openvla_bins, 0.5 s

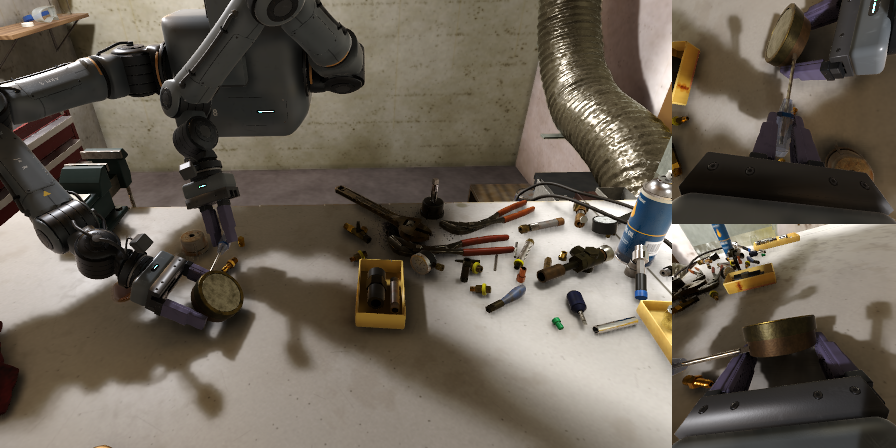R -223 138 764, 91 41 7, -18 54 -82, 81. L -223 28 858, 27 96 1, -93 26 27, 22. Base. Camera 555, -2 -83 -55

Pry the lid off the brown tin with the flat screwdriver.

128 129 129 128 128 128 194 129 129 127 128 128 128 0 128 128 128
